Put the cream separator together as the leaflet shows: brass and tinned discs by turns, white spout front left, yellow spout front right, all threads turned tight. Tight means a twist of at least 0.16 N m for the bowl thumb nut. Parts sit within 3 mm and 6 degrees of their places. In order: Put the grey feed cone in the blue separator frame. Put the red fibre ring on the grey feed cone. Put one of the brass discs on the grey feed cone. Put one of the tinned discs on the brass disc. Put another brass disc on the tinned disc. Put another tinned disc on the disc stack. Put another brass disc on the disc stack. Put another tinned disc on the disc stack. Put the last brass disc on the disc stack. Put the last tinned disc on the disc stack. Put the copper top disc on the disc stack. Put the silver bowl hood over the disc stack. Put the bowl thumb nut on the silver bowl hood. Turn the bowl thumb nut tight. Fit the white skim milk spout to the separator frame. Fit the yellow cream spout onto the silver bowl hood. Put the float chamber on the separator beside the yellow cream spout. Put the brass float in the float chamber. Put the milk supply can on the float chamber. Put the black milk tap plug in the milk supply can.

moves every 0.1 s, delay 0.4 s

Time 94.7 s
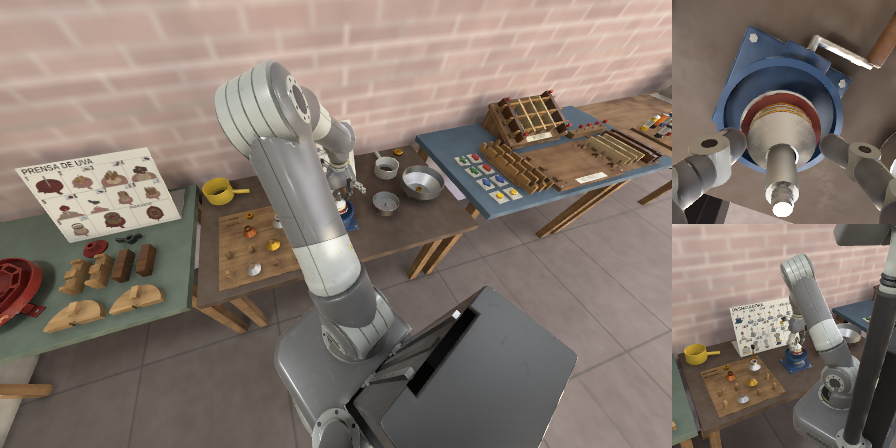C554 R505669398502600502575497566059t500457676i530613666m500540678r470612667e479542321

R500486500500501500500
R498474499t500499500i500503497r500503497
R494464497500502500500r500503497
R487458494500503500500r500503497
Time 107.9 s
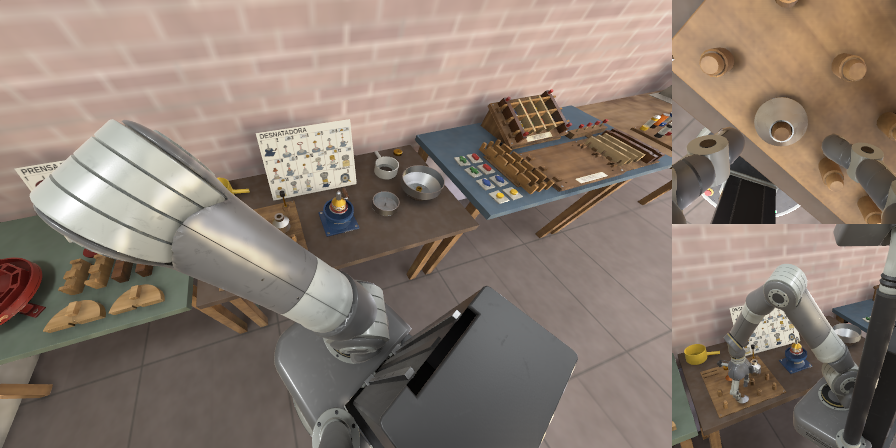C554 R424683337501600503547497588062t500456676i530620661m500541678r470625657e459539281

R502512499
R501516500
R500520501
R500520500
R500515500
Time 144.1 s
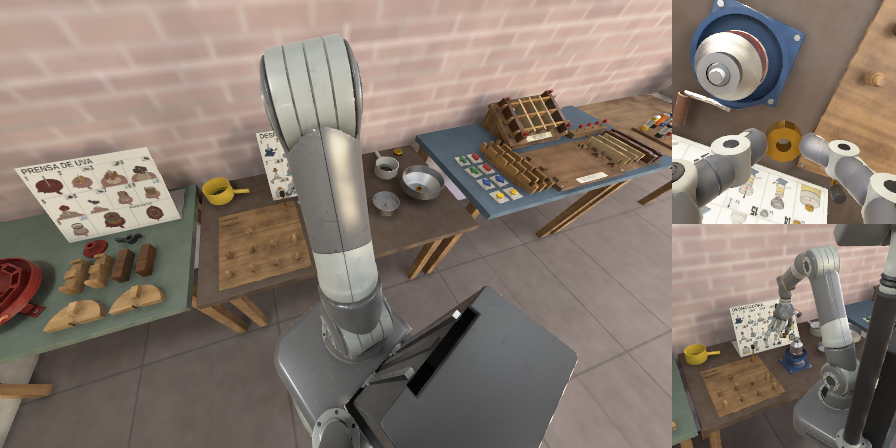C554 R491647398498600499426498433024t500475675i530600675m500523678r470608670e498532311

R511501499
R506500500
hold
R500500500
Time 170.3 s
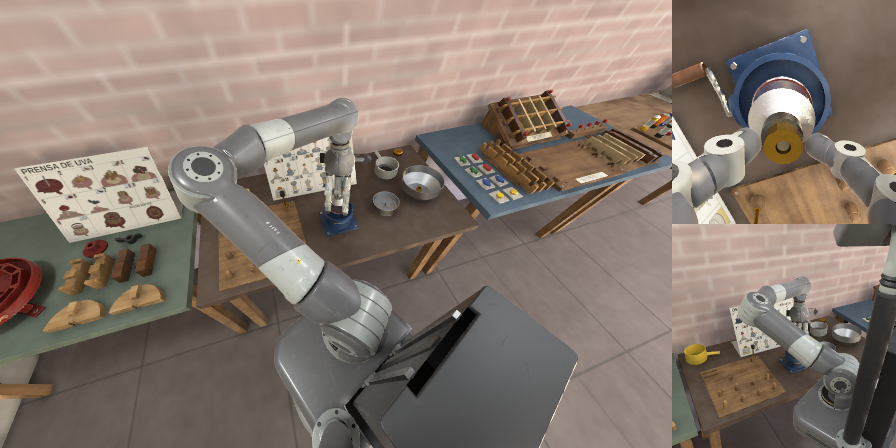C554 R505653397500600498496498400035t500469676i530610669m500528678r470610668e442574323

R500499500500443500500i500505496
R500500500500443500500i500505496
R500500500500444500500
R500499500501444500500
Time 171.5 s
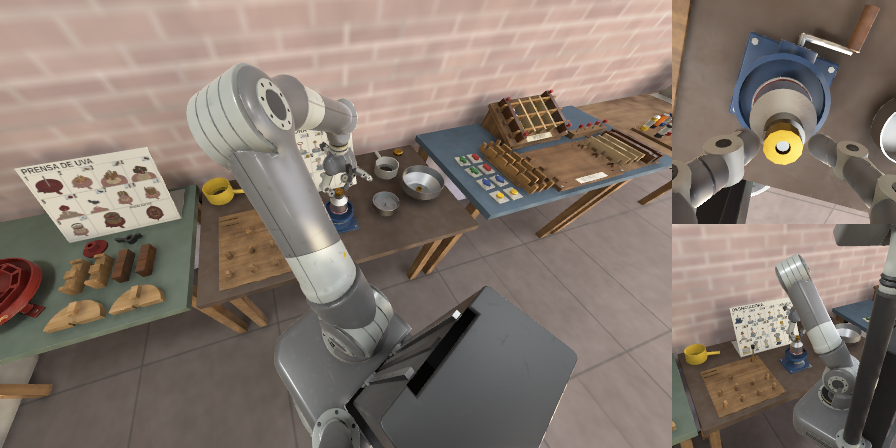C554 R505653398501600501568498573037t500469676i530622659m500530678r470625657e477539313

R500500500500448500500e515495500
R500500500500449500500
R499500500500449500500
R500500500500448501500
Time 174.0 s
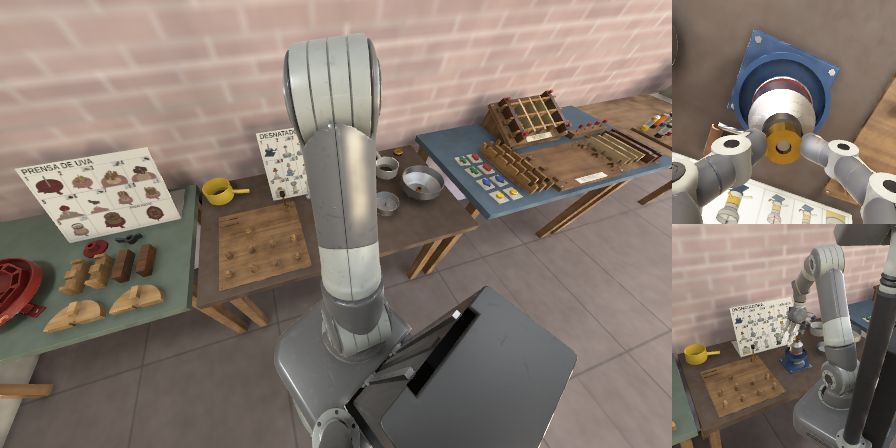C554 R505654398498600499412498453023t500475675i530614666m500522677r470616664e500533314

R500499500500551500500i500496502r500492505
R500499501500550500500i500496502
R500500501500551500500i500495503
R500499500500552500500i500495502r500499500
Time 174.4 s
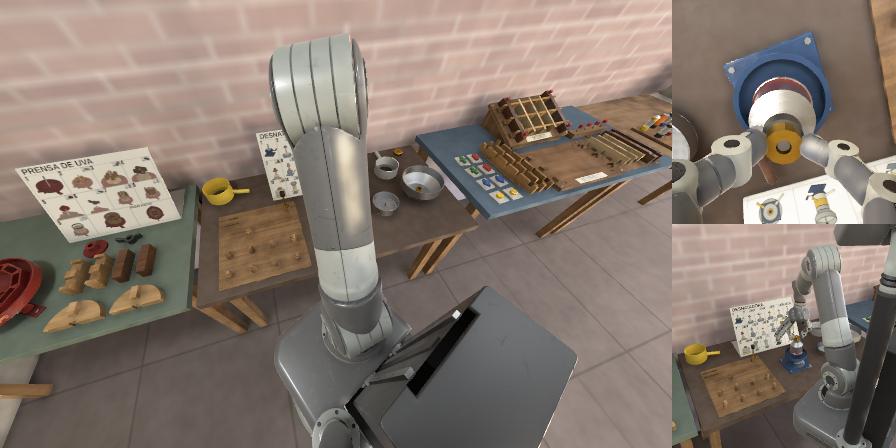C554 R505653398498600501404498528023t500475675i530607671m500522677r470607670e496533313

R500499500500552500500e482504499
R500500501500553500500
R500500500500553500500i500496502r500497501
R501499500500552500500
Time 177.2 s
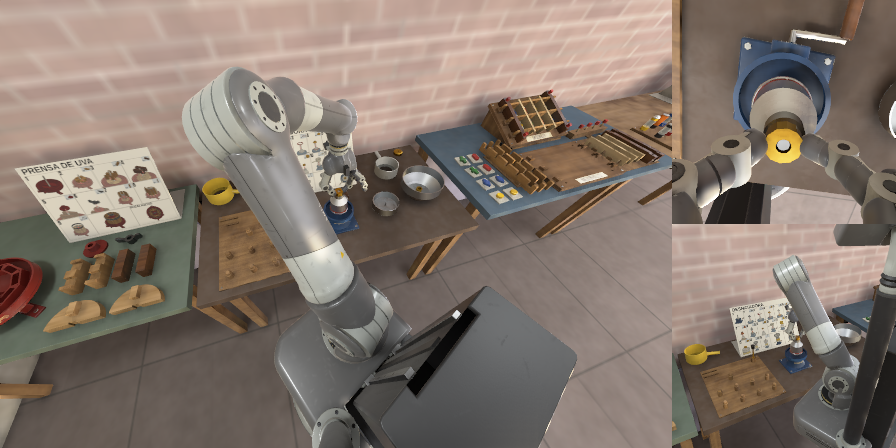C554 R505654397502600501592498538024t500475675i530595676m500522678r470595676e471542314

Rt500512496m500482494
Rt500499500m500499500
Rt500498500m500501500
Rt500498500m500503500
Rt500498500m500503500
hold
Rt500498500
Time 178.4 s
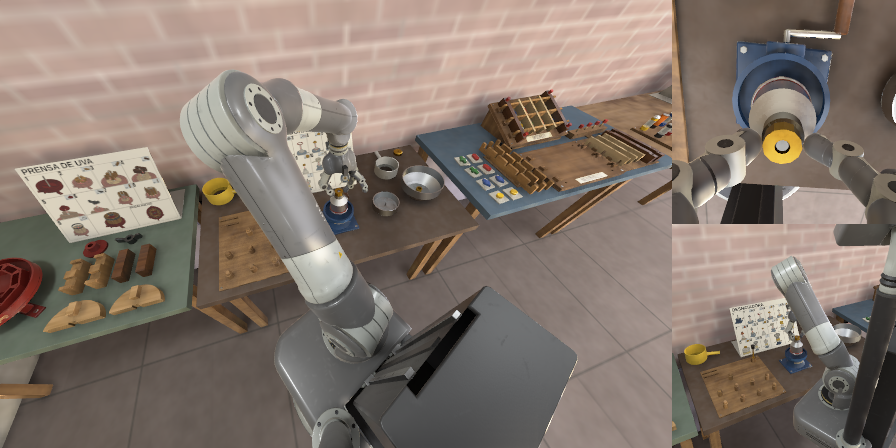C554 R505654398502600501594498535033t500470676i530595676m500526678r470595676e470543314

R500480500i500510492r500514490
R500485500i500507494r500510492
R500491500i500506495r500505495
hold
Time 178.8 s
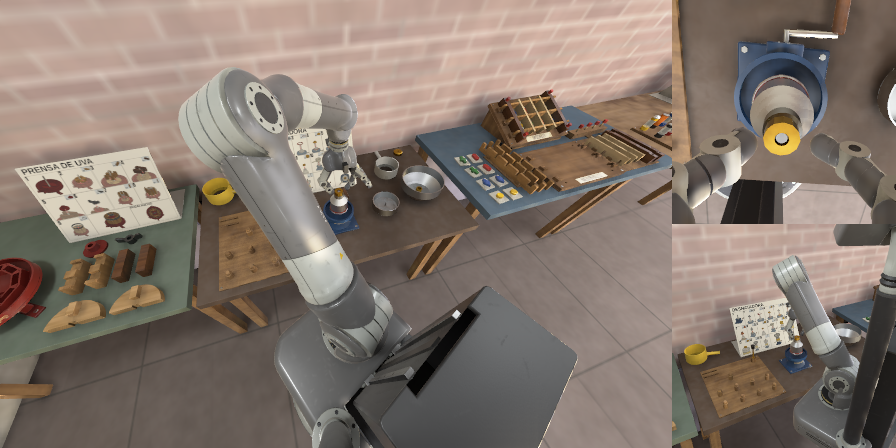C554 R505648398502600501594498535042t500466676i530617664m500532678r470614666e471541312

Rr500503498
Rr500505496
Ri500501499
Rr500501499 B504500495
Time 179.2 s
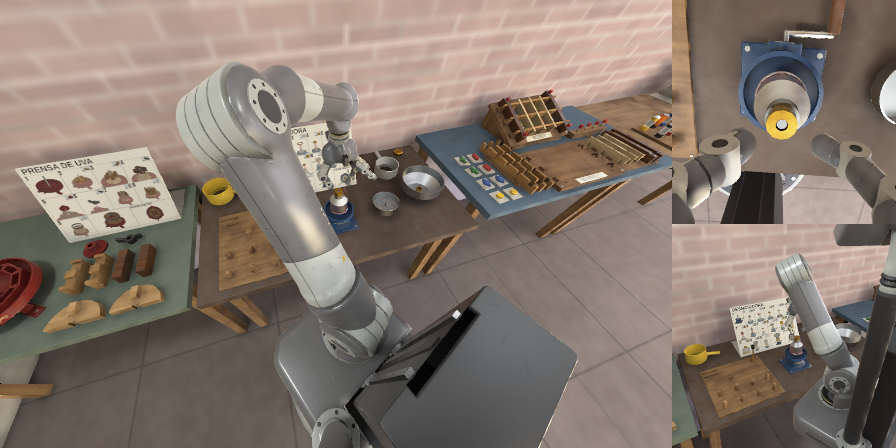C554 R505643398502600501594498535043t500466676i530624658m500532678r470621660e473539310

B516500482
Rr500501499 B531499465
R499502503i500502498 B544498451
R501501502 B551498444
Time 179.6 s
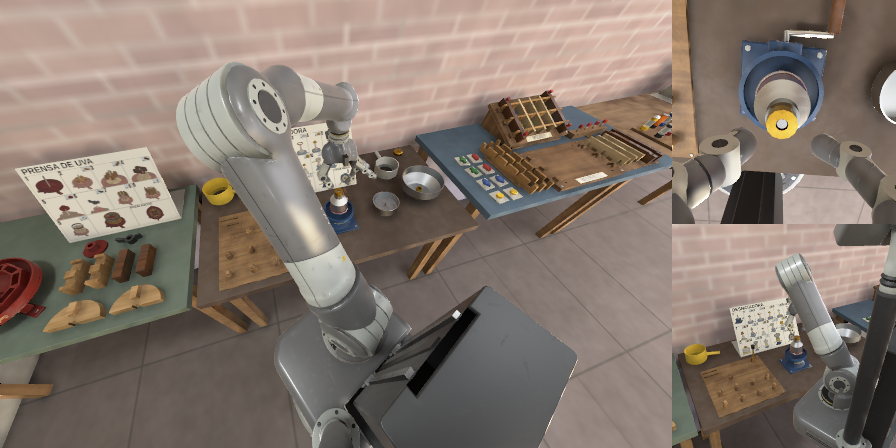C554 R505643398502600501594498535043t500466676i530623658m500532678r470624657e472539310

B551498445
R501500500500501500500 B545498449
B534499461
R501499499500500500500 B518499480
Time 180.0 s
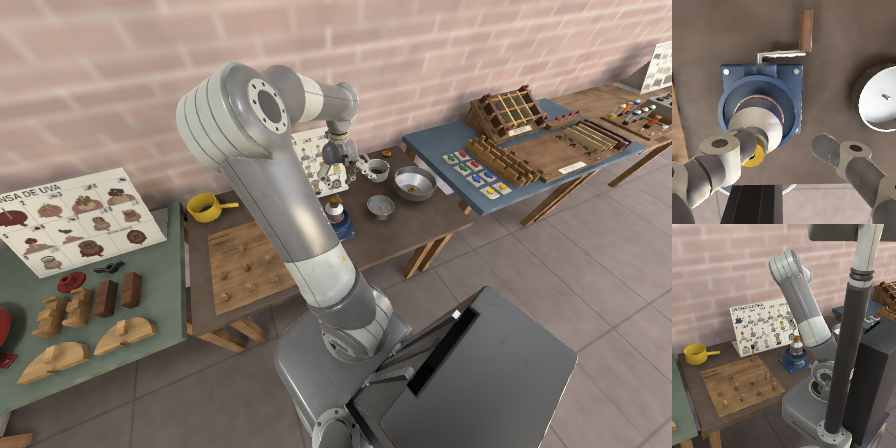C554 R505644398502600501594498535043t500466676i530623659m500532678r470623659e473539310

R499498498 B505500500
B500500519
B500500536
R497501500 B500500550
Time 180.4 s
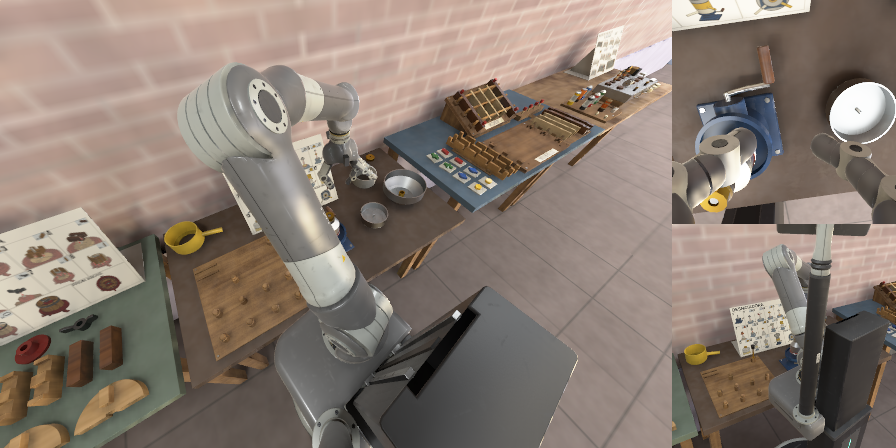C554 R506644397502600500594498534043t500466676i530623659m500532678r470623659e473540310

B500500560
B499500564
R500500500500499500500 B499500564
R500500500 B500500558
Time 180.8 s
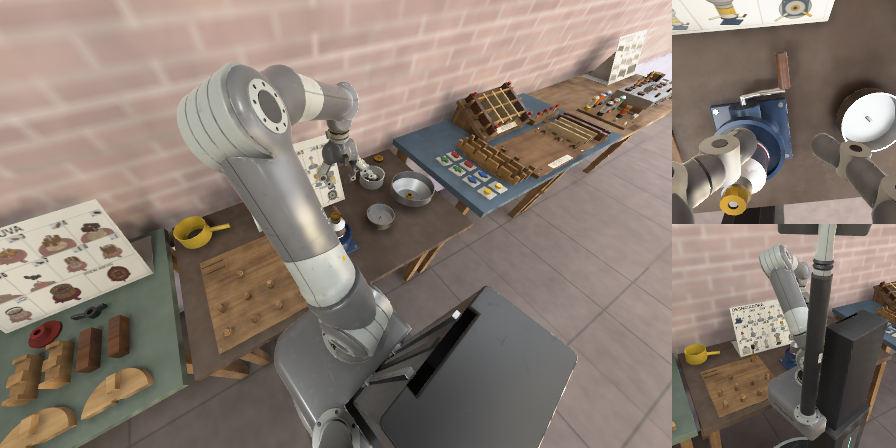C554 R505644397502600501594498534043t500466676i530623659m500532678r470623659e473539310

R500500500500500500500 B500500547
B500500532
B500500516
R502500501
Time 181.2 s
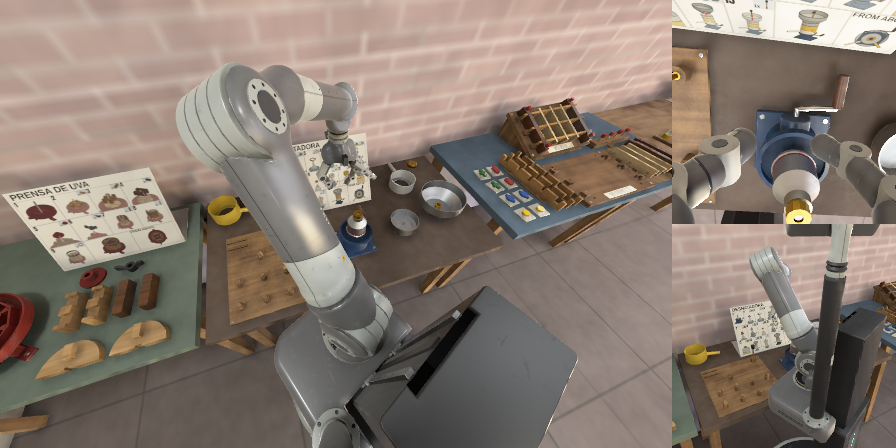C554 R504643398502600501594498535043t500466676i530623659m500532678r470623659e473539310

hold
hold
hold
R505500502t500493500m500506500 B500500500
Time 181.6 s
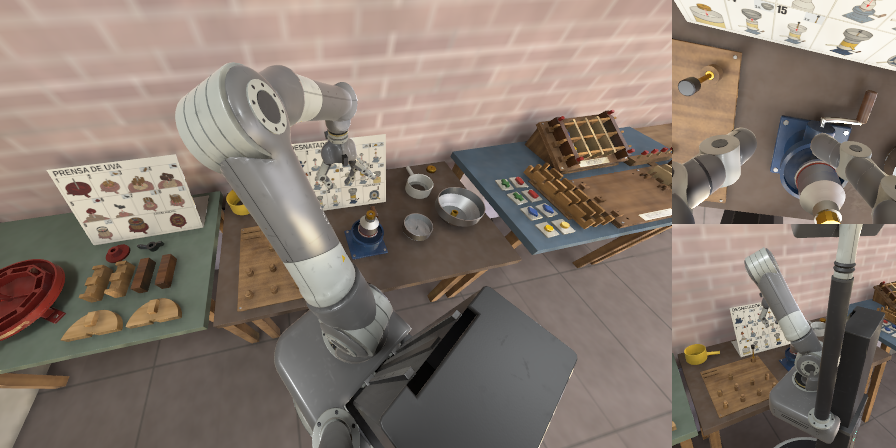C554 R505644398502600501594498535043t500466676i530623659m500532678r470623659e473539310

R511501505t500485500m500515500
R521502510500498500500t500477500m500522500
R530503515500496500500t500473500m500527500
R539507519500493500500t500473500m500528500
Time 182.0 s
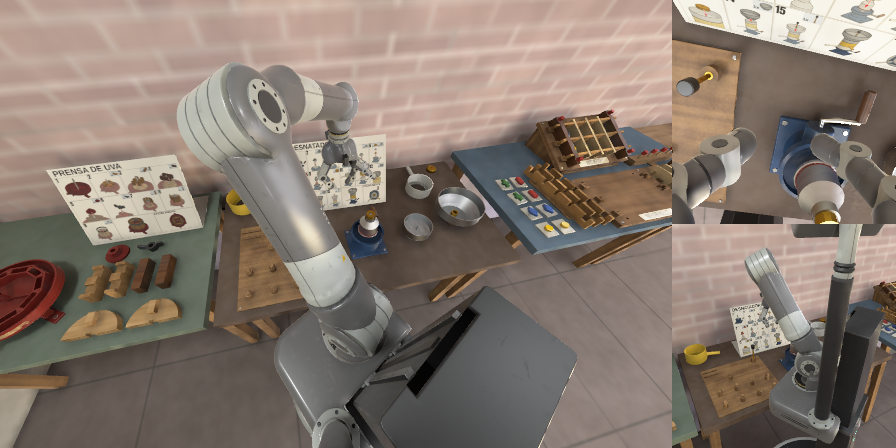C554 R506644398502600501594498535044t500465676i530623659m500533678r470623659e473540311

R544510521500491500500t500477500m500524500
R546512522501489500500t500484499m500515499
R546514522501488500500t500488499
R545516521501487500500
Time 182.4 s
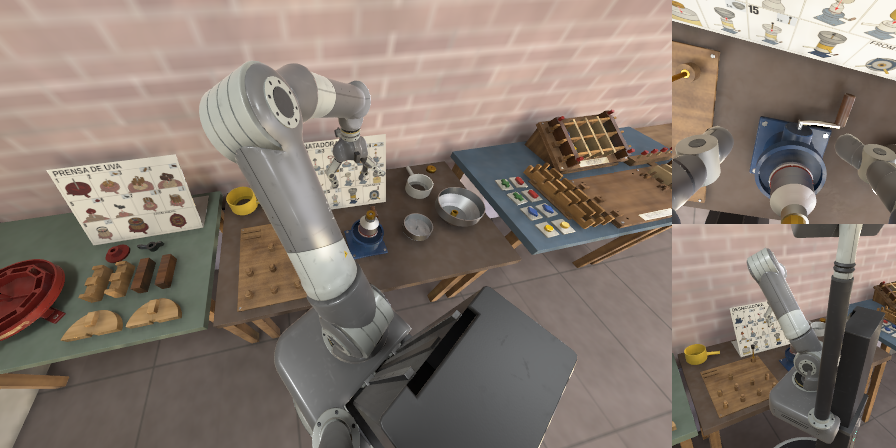C554 R518645404502600500591498541099t500439677i530623659m500561679r470623659e477542320

R544518521501487500500m500501500
R544519521501488499500t500499500
R544520521501488499500e526522529
R544520522502488500500e529523527
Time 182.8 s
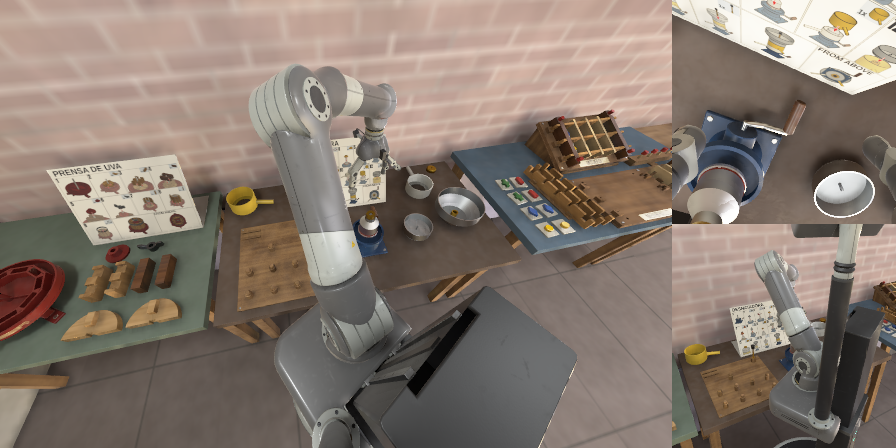C554 R538652414501600500582499557129t500423676i530623659m500576678r470623659e488548335

R544520522502488500500
R544520521501487500500
R543521521501487500500
R544521521502488499500
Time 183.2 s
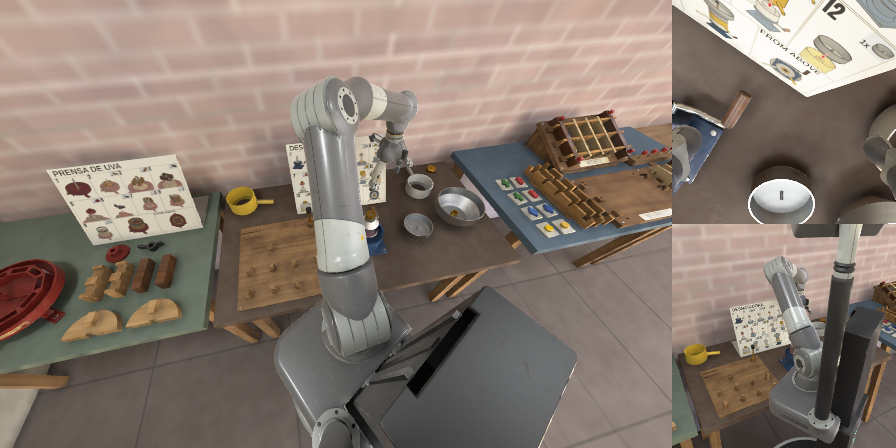C554 R558660423501600500570499571131t500421676i530623659m500576678r470623659e501558348

R544520521502488499500
R544519522501488500500
R543518521501489500500
R539516519501492499500
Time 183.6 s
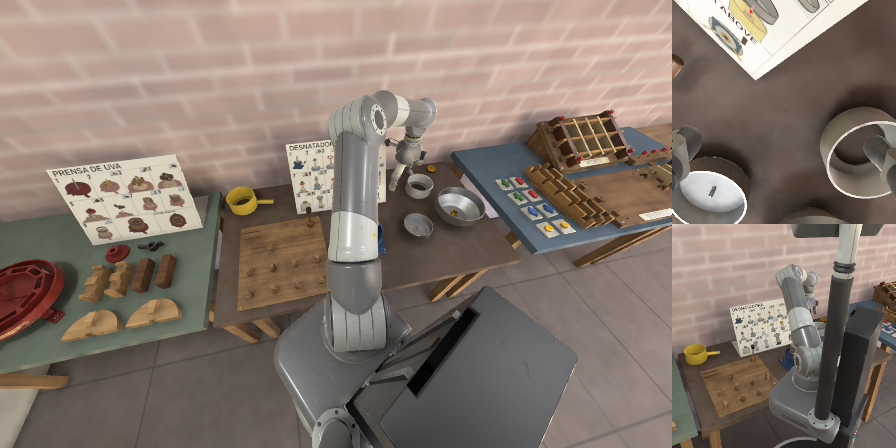C554 R577669432501600500555499583131t500422676i530623659m500576678r470623659e518571358

R532512516502495499500
R522508512
R513504508
R505501505
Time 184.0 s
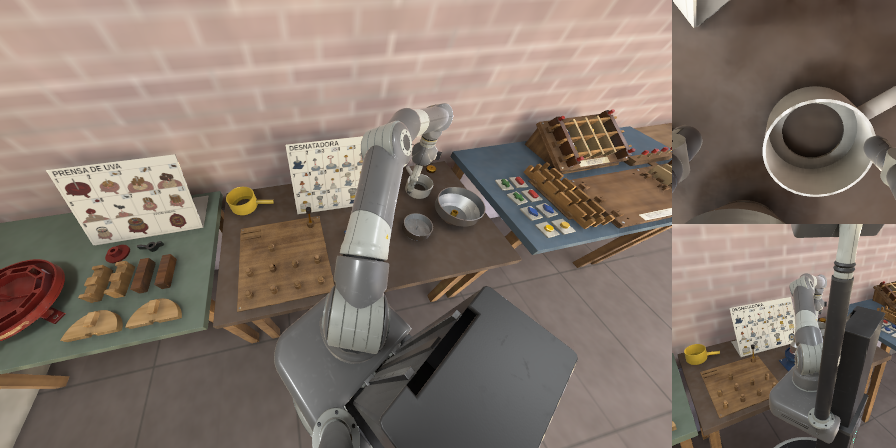C554 R595677441501600500541500591131t500422676i530623659m500576678r470623659e537588363

R502500502
hold
R500500500
hold
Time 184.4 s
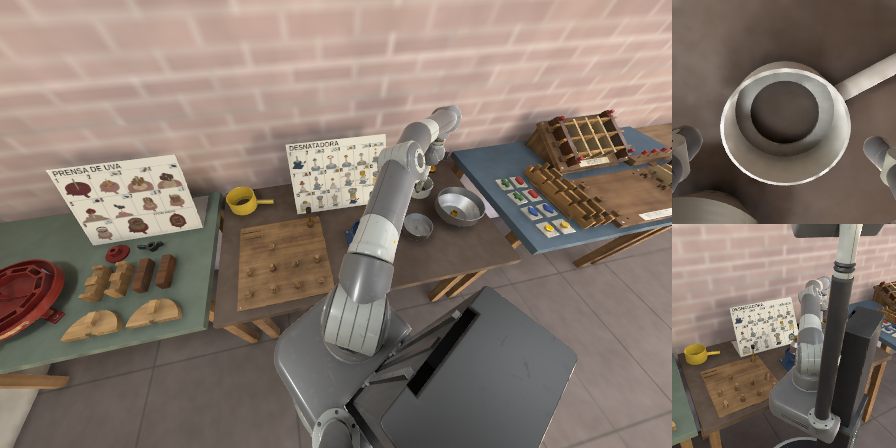C554 R602679445501600502539498592131t500422676i530623659m500576678r470623659e545598364

R500502500
R500505500
R501510500
R501514501
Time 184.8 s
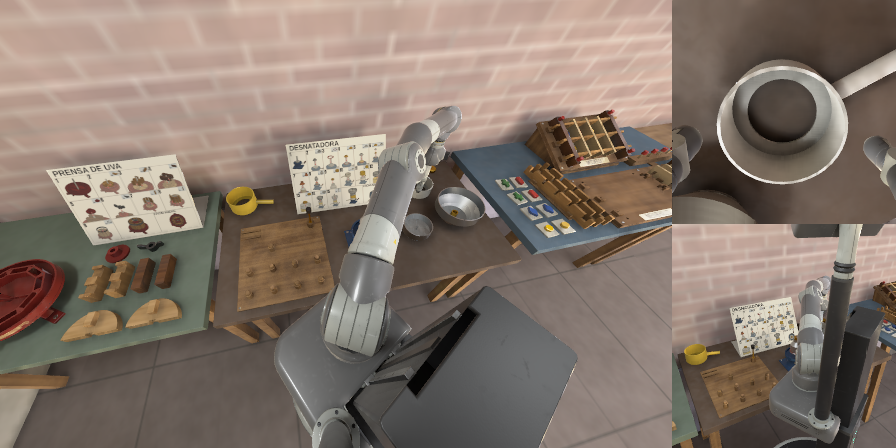C554 R603680445501600502539498592131t500422676i530623659m500576678r470623659e545597364

R501516501
R500516500
R500512500
R500507500
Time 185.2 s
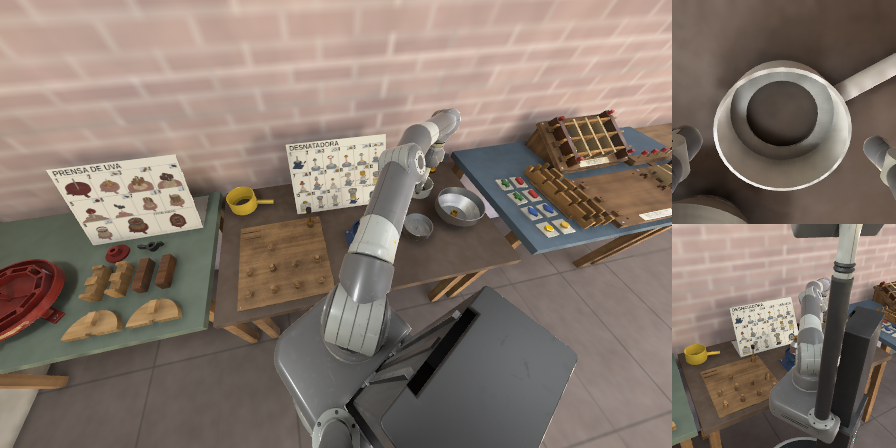C554 R603685445501600502539498592131t500422676i530623659m500576678r470623659e546600364

hold
hold
hold
Rt500505500i500502498m500496500
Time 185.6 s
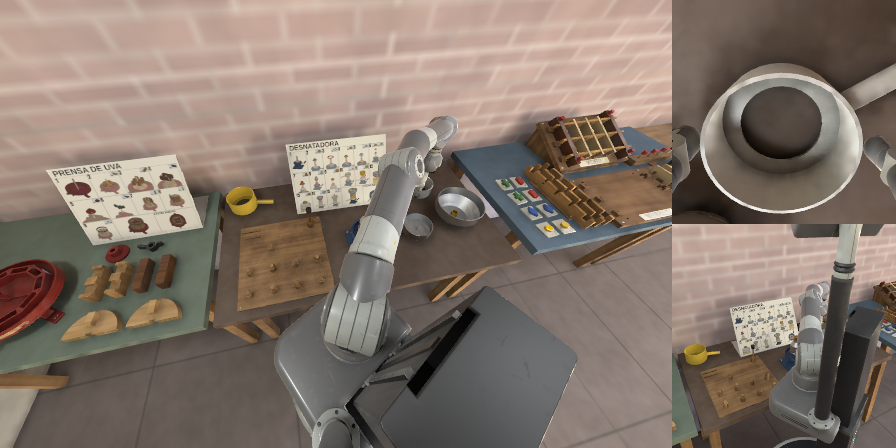C554 R603689445501600502539498592131t500422676i530623659m500576678r470623659e546602364

Rt500506500m500495500
Rt500505500
Rm500495500
Rt500502500m500495500
Rm500495500
Rt500503500m500495500
Rt500503500m500495500
Rt500499500m500499500
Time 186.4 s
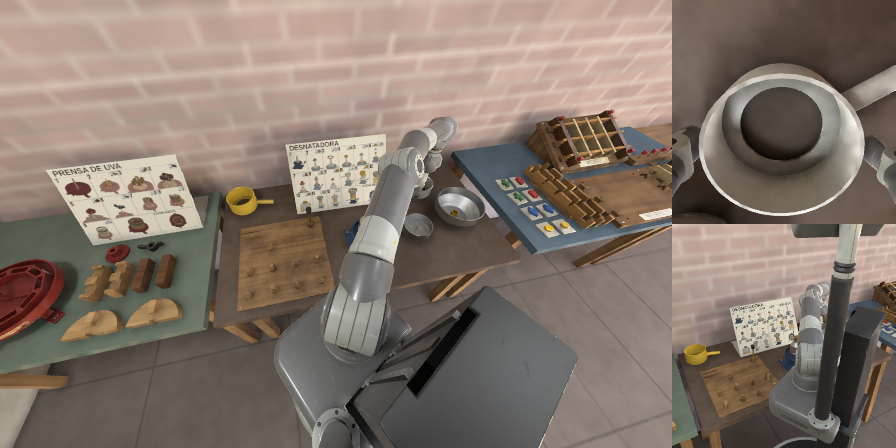C554 R603689445501600502539498592115t500428676i530622660m500567678r470623659e546602364

Rt500505501i500501499m500491501r500500499
Rt500511501i500497502m500482501r500496503
Rt500515501i500494505m500476500r500493506
Ri500492506r500493506
Rt500516501i500494504m500476500r500494504
Ri500495503r500495504
Ri500499501r500495503
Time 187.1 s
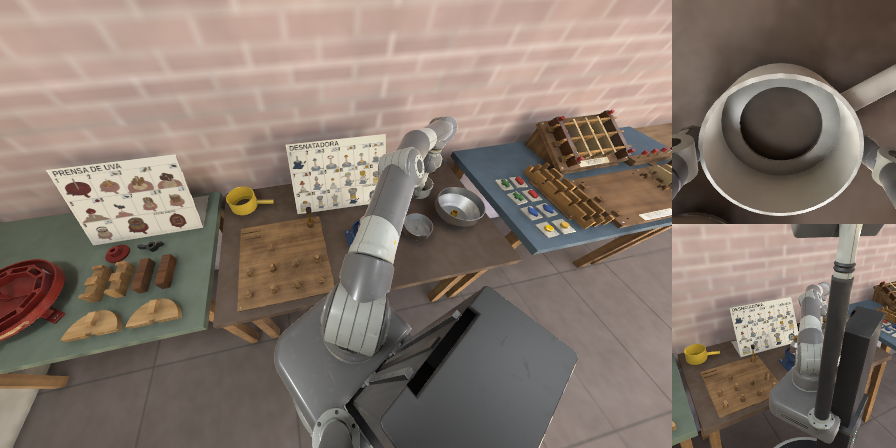C554 R603689445501600502539498592113t500429676i530618663m500565678r470618663e546602364

Ri500502499r500494504
hold
R500496500r500495503
R500491500
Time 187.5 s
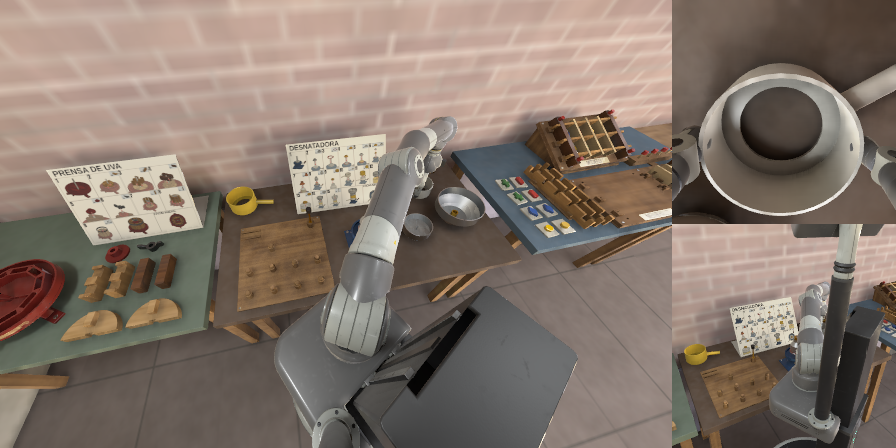C554 R603689445501600502539498592112t500430676i530605672m500565678r470610668e546602364

R500482500
R500474500500499500500
R499465499500497500500r500498501
R497457497500494500500
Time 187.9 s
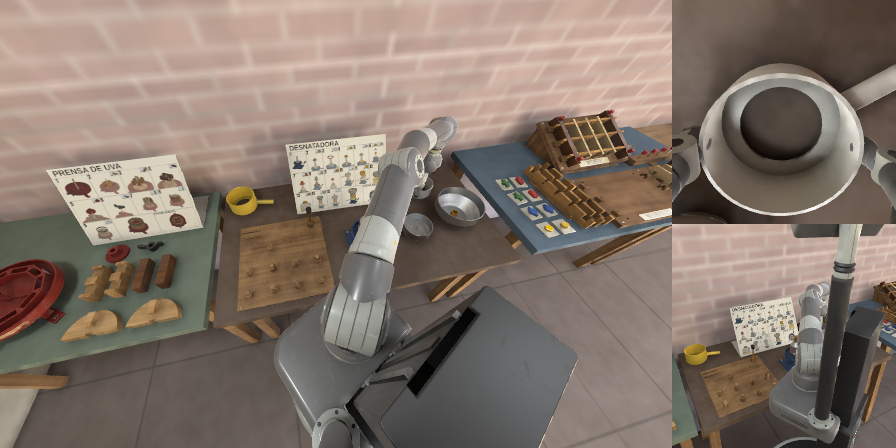C554 R603688445501600502539498592112t500430676i530608670m500565678r470604672e546601364

R494451494500488501500
R492449491500483501500
R490451489499479500500e487469491
R487454487499477500500r500498501
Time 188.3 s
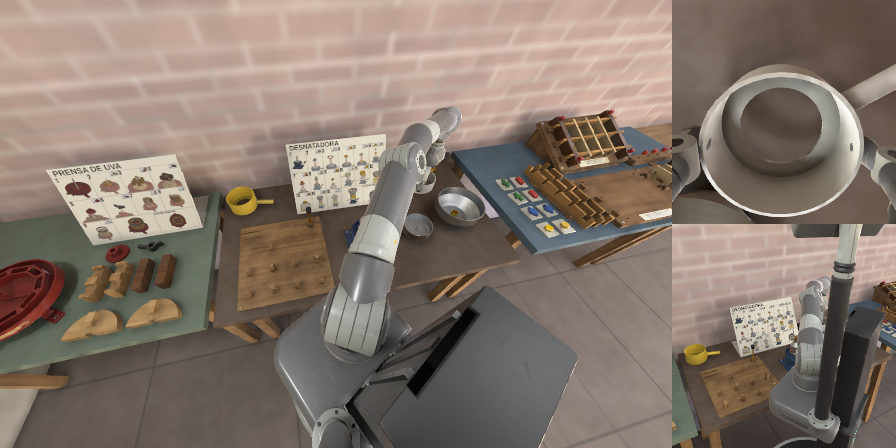C554 R603676445501600502536498593112t500430676i530608670m500565678r470602673e545594362

R484457484499476500500
R483458481500476500500
R481459479500476500500
R479461478499476500500
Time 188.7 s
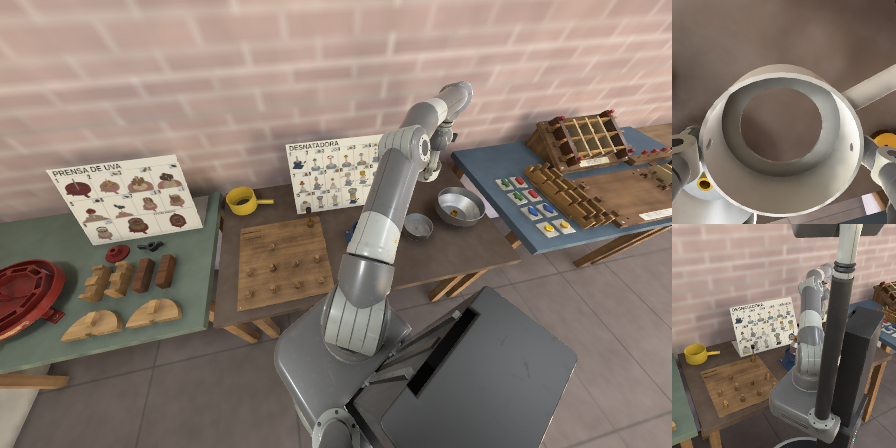C554 R599654441500600502509498600112t500430676i530608670m500565678r470601674e540579358

R478464476498476500500
R476466474499476500500
R474469472499476501500
R472471471499476501500
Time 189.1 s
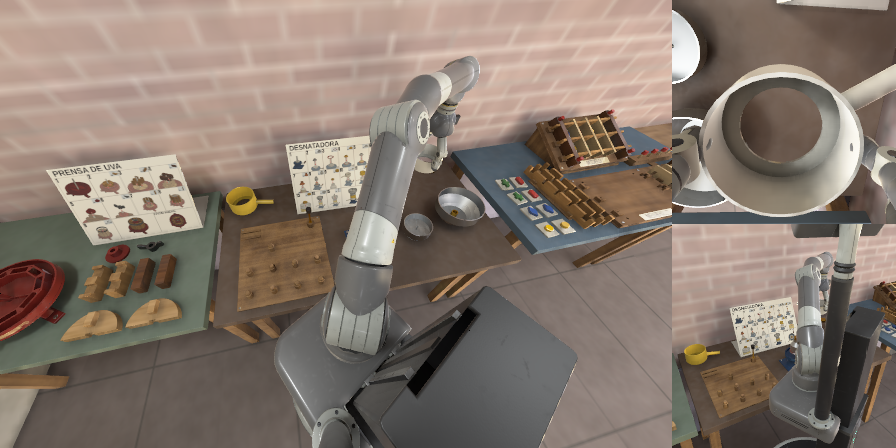C554 R591636432500600503472497596112t500430676i530608670m500565678r470600675e532561349

R472475470499476500500
R470477468499476500500
R469481467499476500500
R468485467499476501500
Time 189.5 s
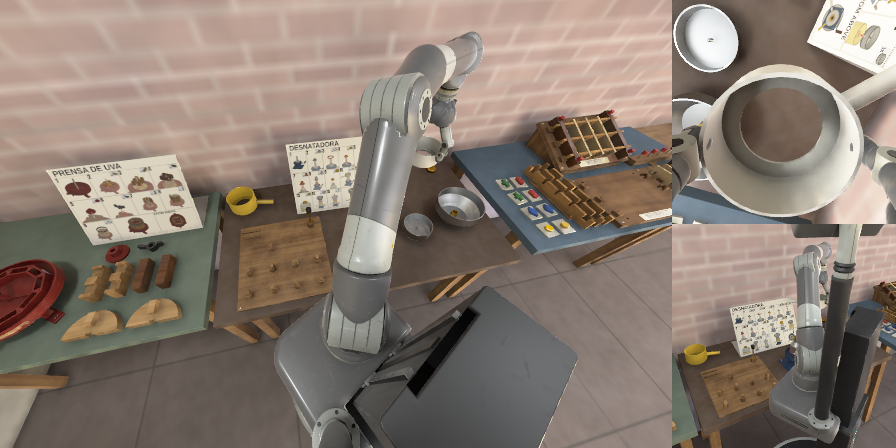C554 R580622421499600503439497579112t500430676i530608670m500565678r470600675e525545335

R468489466498476501500
R467493465498476500500
R466499465499476500500
R466504465499476501500
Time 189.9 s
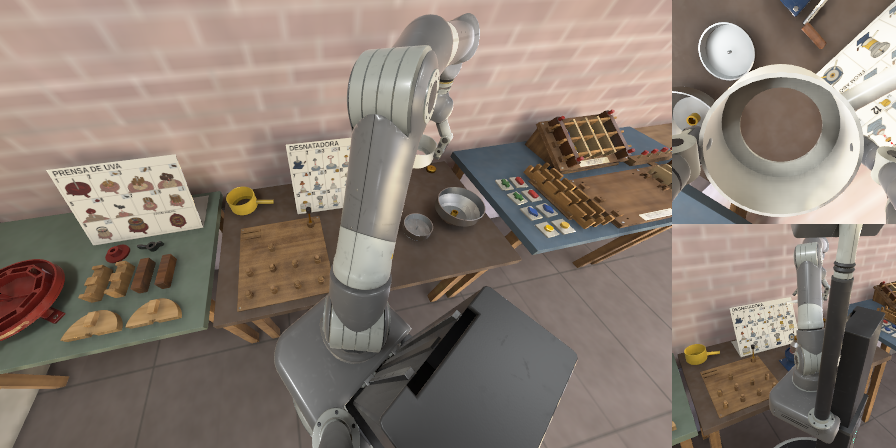C554 R567612407499600503415498552112t500430676i530608670m500565678r470600675e519533317

R468511466499476501500
R470517468499476501500
R471525470499476500500
R474531473499477500500
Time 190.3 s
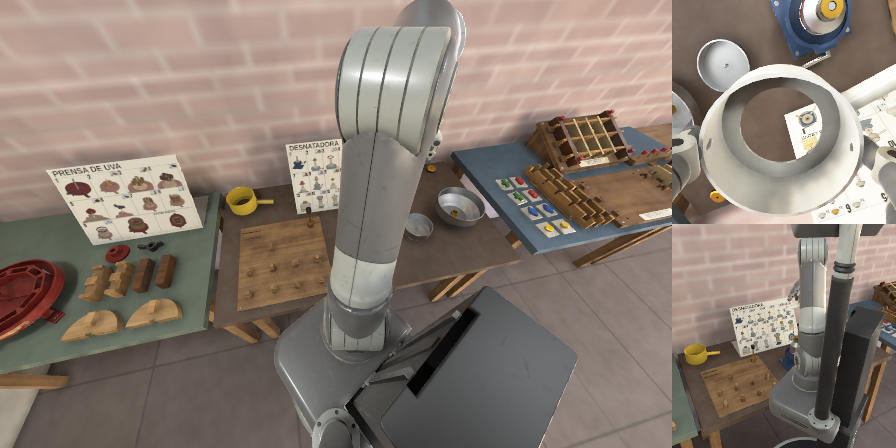C554 R553610391499600502402498517112t500430676i530608670m500565678r470600675e516526298

R479535478499482501500
R484536483499487501500
R490531489499493501500
R494523493500497500500
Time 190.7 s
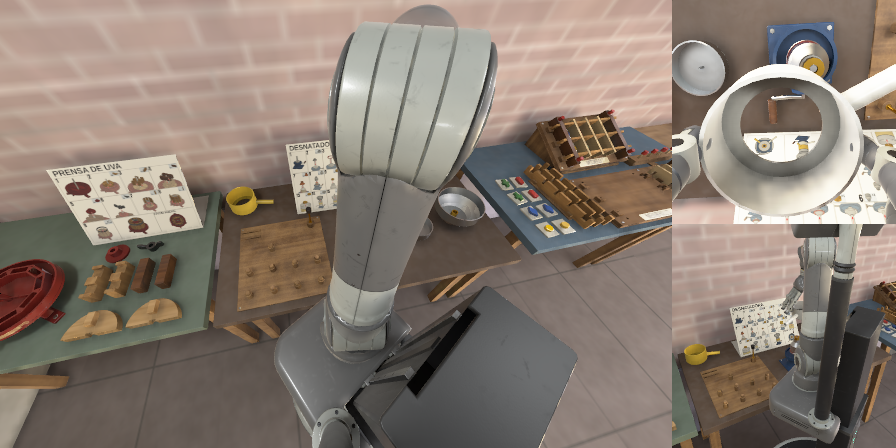C554 R540620377499600501402499480112t500430676i530608670m500565678r470600675e515524284

R496517496500498500500
R497513496
hold
R500501499
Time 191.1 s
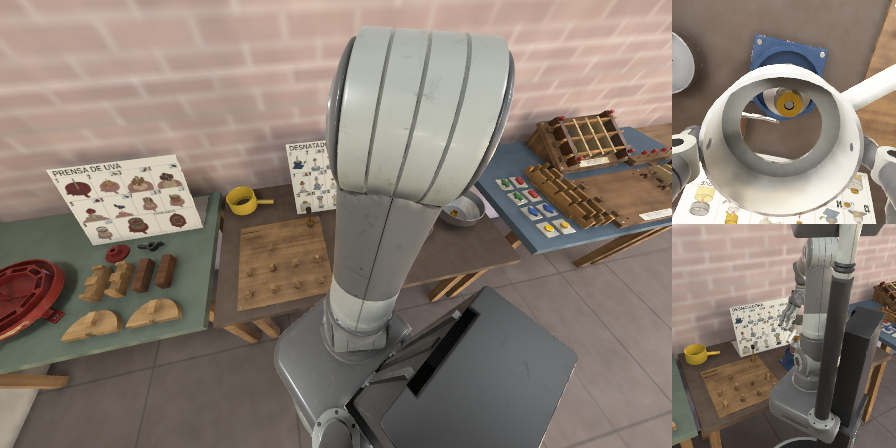C554 R533635370498600499407498463112t500430676i530608670m500565678r470600675e514524284

R500499500
hold
hold
R499502500499500500500
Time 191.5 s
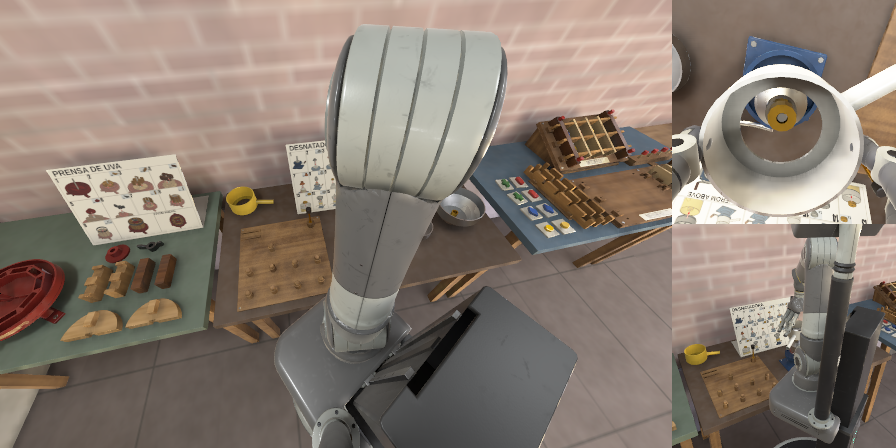C554 R532639369498600499407498462112t500430676i530608670m500565678r470600675e514524284

R499506501498500499500
R499512501498500499500
R500517501
R500525500499500500500
